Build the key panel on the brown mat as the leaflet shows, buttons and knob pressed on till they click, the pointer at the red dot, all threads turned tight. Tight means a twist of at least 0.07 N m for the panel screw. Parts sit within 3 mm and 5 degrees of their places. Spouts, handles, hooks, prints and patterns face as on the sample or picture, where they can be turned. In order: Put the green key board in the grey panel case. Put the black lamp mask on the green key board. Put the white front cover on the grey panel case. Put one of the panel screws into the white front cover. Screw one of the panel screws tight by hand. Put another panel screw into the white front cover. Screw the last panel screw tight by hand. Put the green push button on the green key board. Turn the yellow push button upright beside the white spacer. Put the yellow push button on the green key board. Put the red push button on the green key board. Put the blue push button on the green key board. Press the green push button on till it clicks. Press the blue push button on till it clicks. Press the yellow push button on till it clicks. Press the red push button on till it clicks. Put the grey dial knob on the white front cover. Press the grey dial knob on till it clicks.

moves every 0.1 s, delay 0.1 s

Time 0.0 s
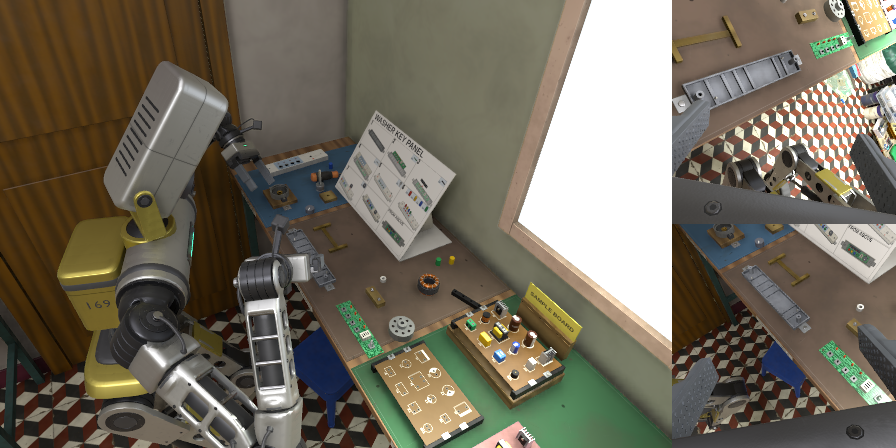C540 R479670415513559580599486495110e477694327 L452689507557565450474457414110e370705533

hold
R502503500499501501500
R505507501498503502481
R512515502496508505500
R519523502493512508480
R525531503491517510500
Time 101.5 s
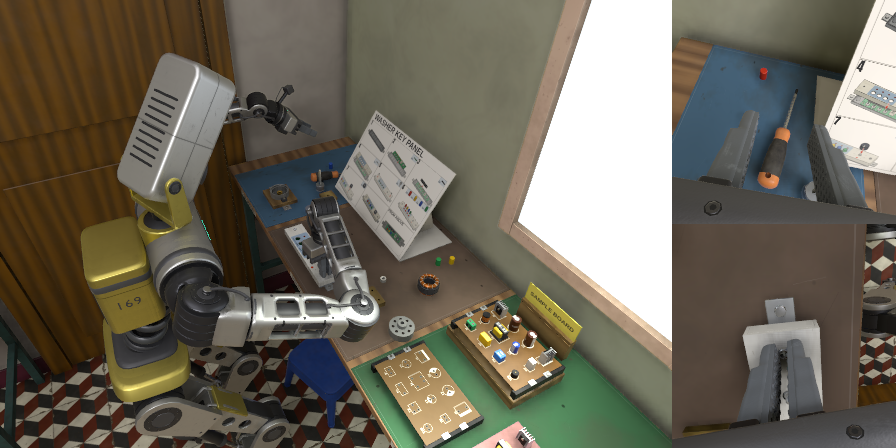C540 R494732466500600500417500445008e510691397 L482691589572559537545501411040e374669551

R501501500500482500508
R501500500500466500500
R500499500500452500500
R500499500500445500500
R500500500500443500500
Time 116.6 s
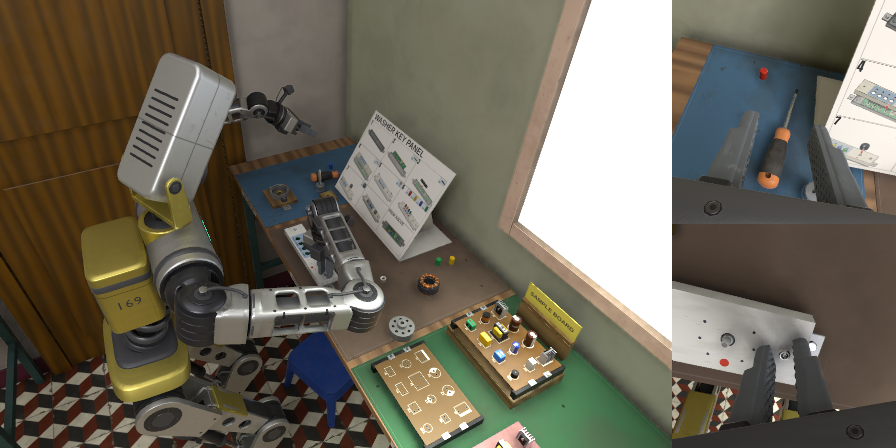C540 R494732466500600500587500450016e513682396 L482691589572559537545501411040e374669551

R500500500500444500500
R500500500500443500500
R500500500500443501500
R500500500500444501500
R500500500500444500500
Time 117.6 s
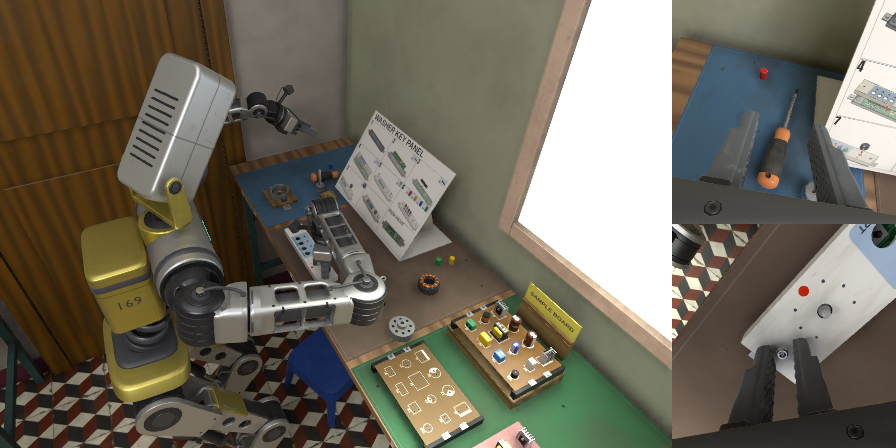C540 R494732466500600500503500600016e514677396 L482691589572559537545501411040e374669551

R500500500500443500500
R500500500500443500500
R500500500500444500500
R500500500500444501500
R500500500500445501500
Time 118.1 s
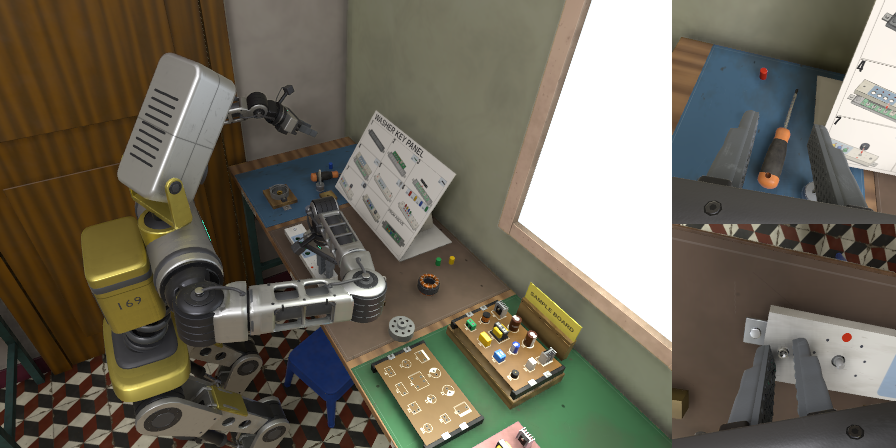C540 R494732466500600500416500554016e514675396 L482691589572559537545501411040e374669551

R500500500500455500500
R500500500500467500500
R500500500500482500500
hold
hold
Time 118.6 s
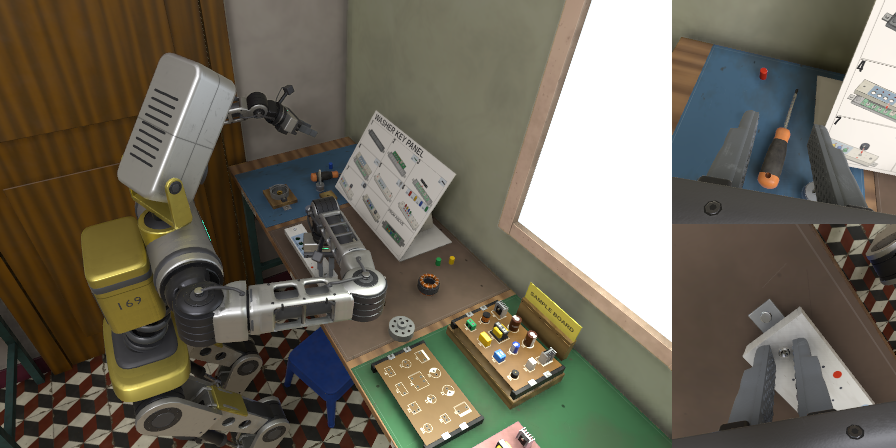C540 R494732466500600501400500496016e514674396 L482691589572559537545501411040e374669551

R500500500500508500484
R500500500500518500500
R500500500500534500500
R500500500500547499500
R500500500500553499500
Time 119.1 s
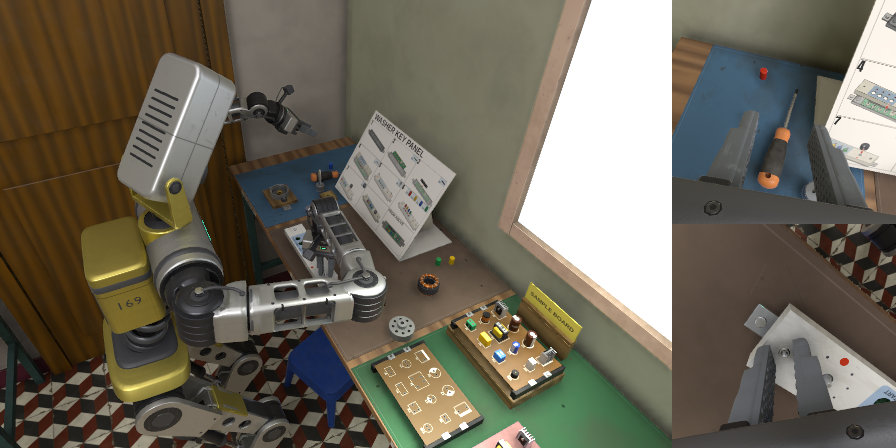C540 R494732466500600500405500531016e514674396 L482691589572559537545501411040e374669551

R500500500500554500500
R500500500500554500500
R500500500500554500500
R500500500500555500500
R500500500501555500500
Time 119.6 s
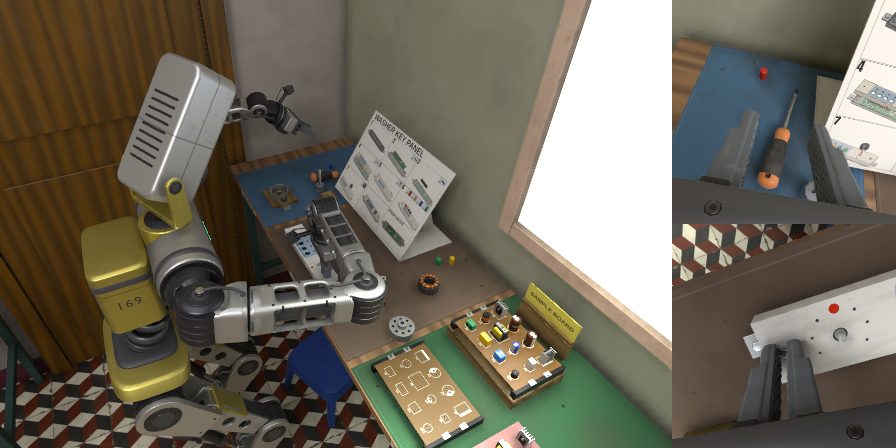C540 R494732466500600500473500596007e514676396 L482691589572559537545501411040e374669551

R499500501501554499500
R499500501500554499500
R499500501500555500500
R499500501501555500500
R500500501501554499500
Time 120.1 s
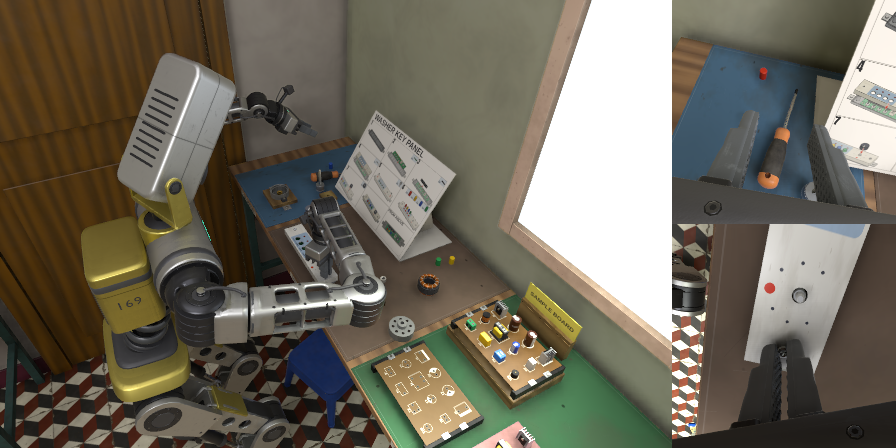C540 R494732465500600499567501574007e513678396 L482691589572559537545501411040e374669551

R500500502501554499500
R500500502501554499500
R500500502501555499500
R500500502501555499500
R500500502501554499500
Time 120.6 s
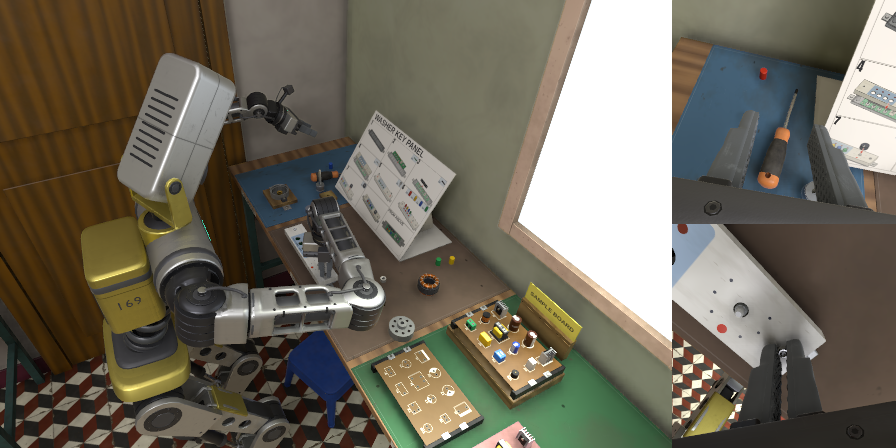C540 R494732465500600499599500485007e513681396 L482691589572559537545501411040e374669551

R501500502501554499500
R501500502501555499500
R501500502500555499500
R501500502500554499500
R501500502500554498500
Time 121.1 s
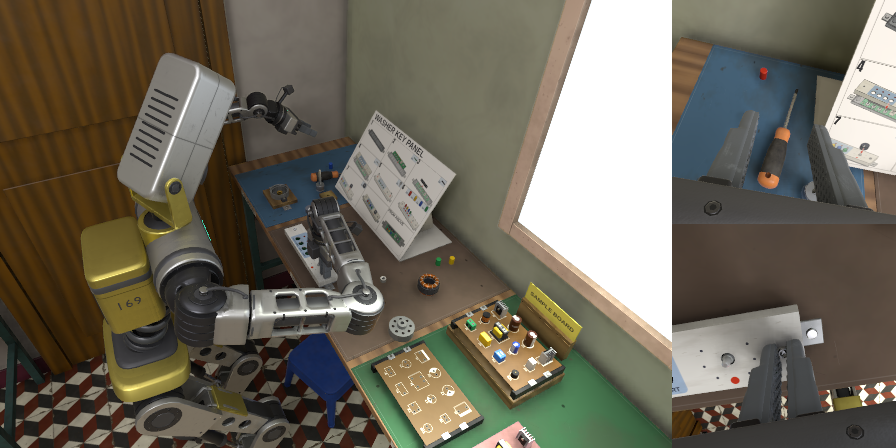C540 R494732466499600500541500409007e512684396 L482691589572559537545501411040e374669551

R501500501500555498500
R501499501501555499500
R501499501501553499500
R501499501500543499500
R501499501500531499500
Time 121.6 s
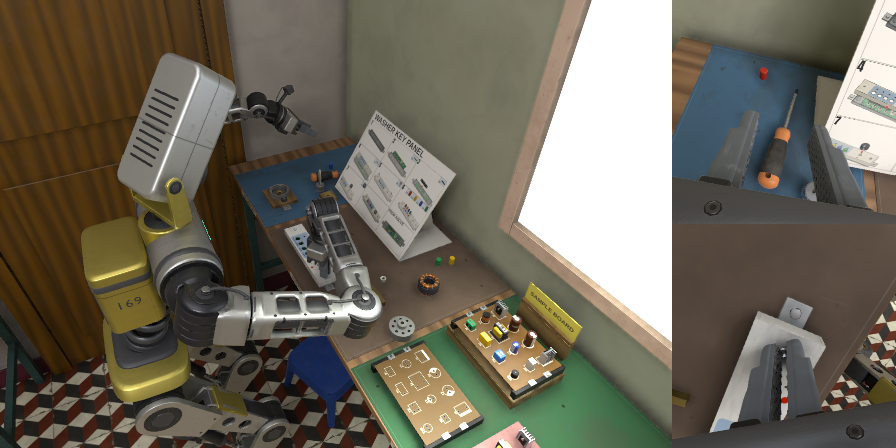C540 R494732466500600500449500414007e511687396 L482691589572559537545501411040e374669551

R501499501500517499500
hold
R501499500500501500500
hold
R501499500500500500510
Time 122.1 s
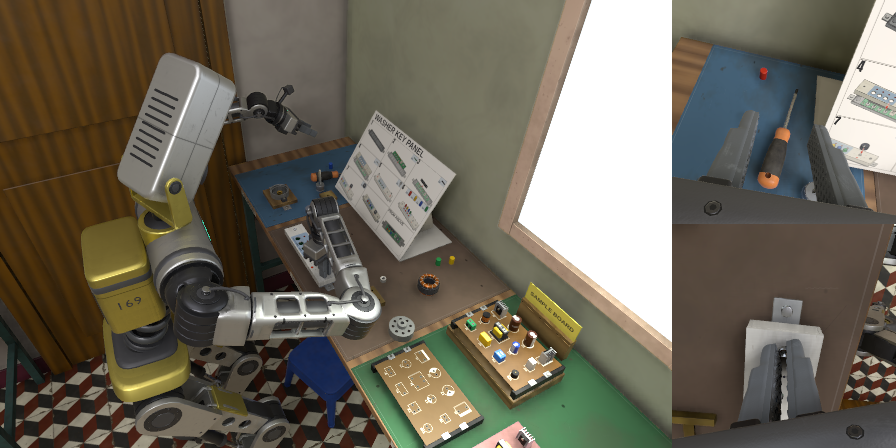C540 R494732466500600500431500428007e511689397 L482691589572559537545501411040e374669551

R501499500500499500509
R500500500500499500500
hold
R500501500500499500500
R500501500500492500500
R500500500500482500500
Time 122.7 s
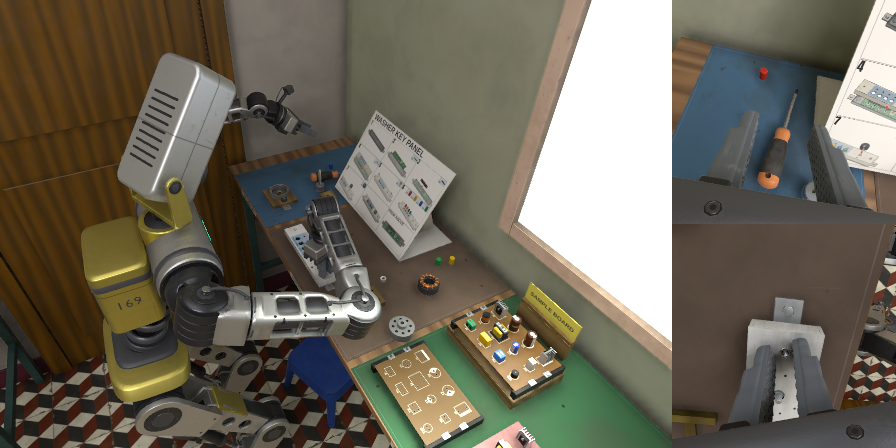C540 R494732466500600500432500427016e511688397 L482691589572559537545501411040e374669551

R500500500500466500500
R500500500500453500500
R500500500500446501500
R500500499500444501500
R500500500500444500500
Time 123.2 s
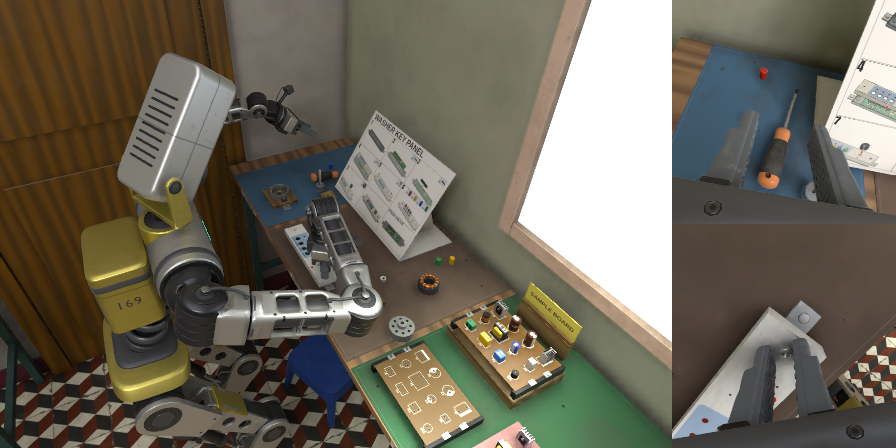C540 R494732466500600500490500400016e512686396 L482691589572559537545501411040e374669551

R500500500500444500500
R500500500500444500500
R500499500500445501500
R500500500500445501500
R500500500500444500500
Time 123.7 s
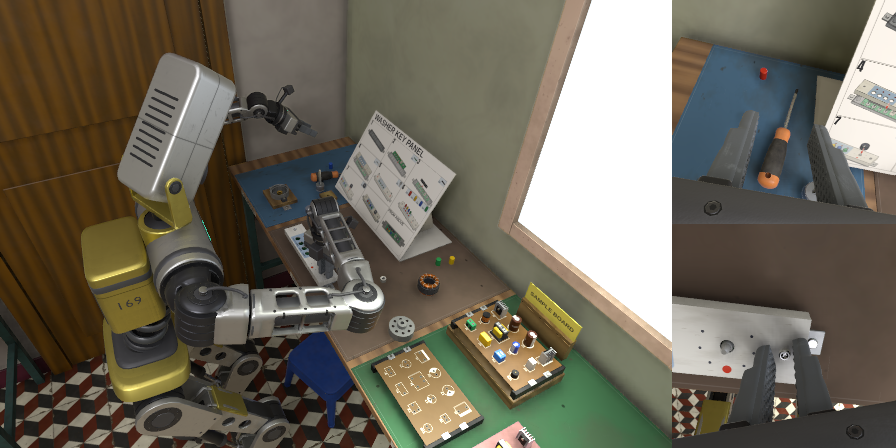C540 R494732466500600500580500440016e513682396 L482691589572559537545501411040e374669551

R500500500500444500500
R500500500500444500500
R501500500500445501500
R500500500500447501500
R500500500500456500500
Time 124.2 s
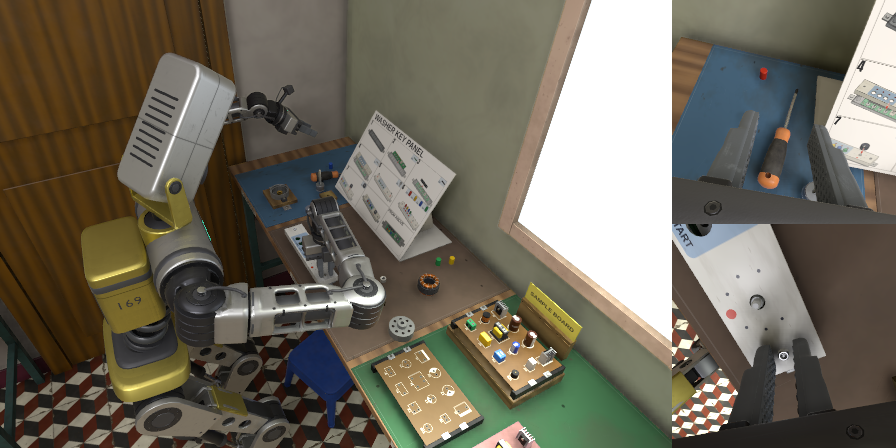C540 R494732466500600500593500536016e513679396 L482691589572559537545501411040e374669551

R500500500500467500500
R500500500500482500500
hold
hold
R500500500500508500484
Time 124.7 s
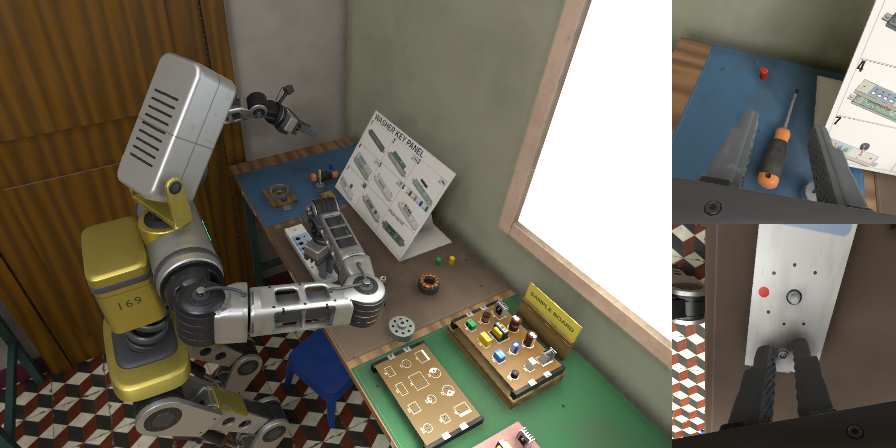C540 R494732466500600500565500576016e513678396 L482691589572559537545501411040e374669551

R500500500500518500500
R501500501500534500500
R501500501500548499500
R501500501500555499500
R501500501500557499500
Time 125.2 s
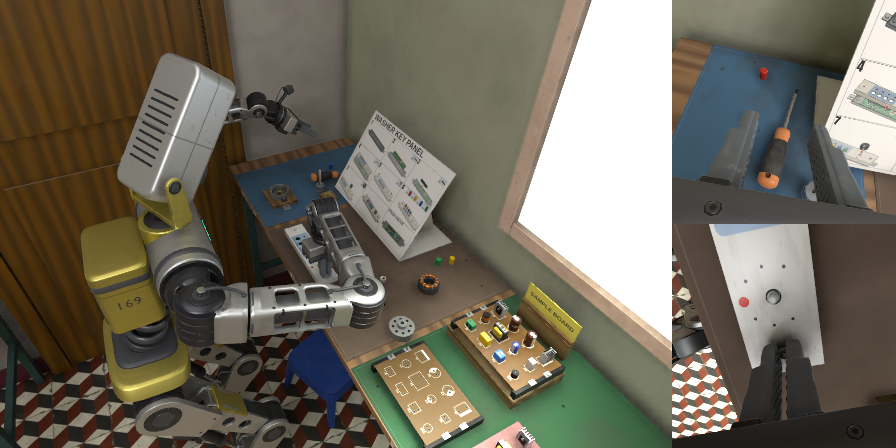C540 R494732466500600500592500540006e513679396 L482691589572559537545501411040e374669551

R501500501500557499500
R500500500501556499500
R500500501501556499500
R500499501500556499500
R500499501500555500500
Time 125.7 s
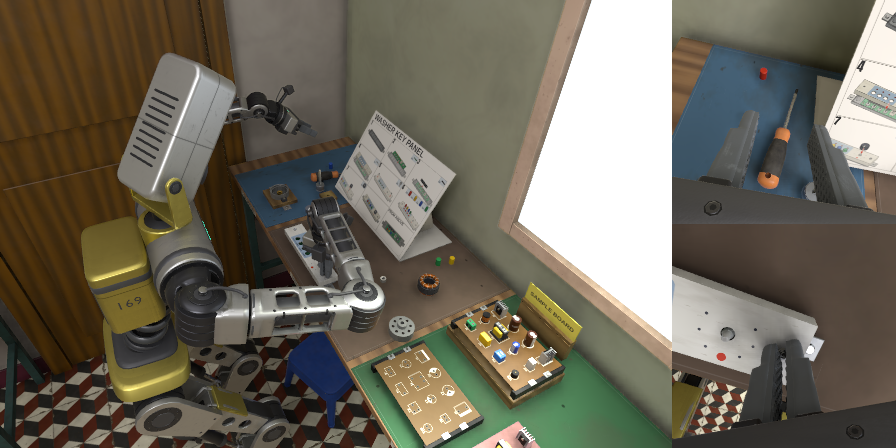C540 R494732466500600500582500442006e513682396 L482691589572559537545501411040e374669551

R500499501500555499500
R500499501500556499500
R500499501500556499500
R500499501500556499500
R500499502500554499500
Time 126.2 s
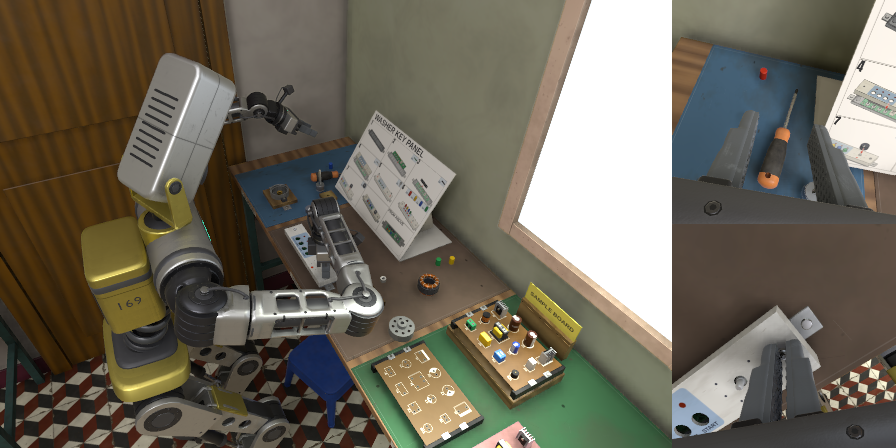C540 R494732465500600500494500400006e512685396 L482691589572559537545501411040e374669551

R500499502501544499500
R500499502501532500500
R500499502501518500500
hold
hold
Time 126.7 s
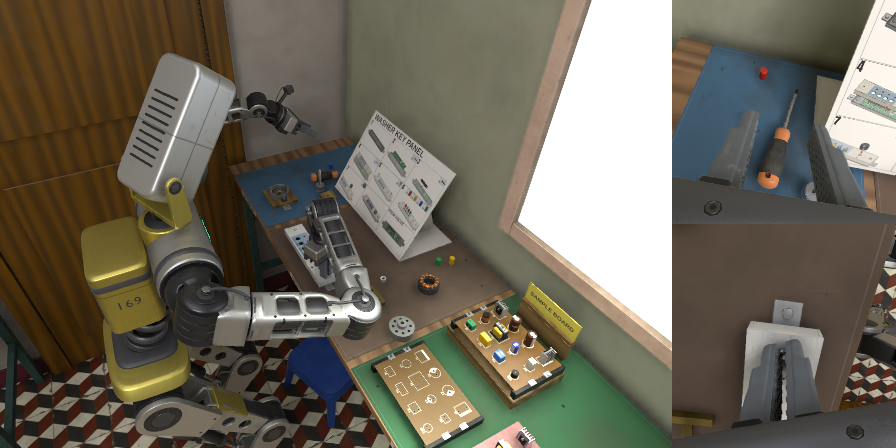C540 R494732465500600500432500427006e511688396 L482691589572559537545501411040e374669551

hold
R500499502500507500500
R500499502500514500500
R500499502501511500500
hold
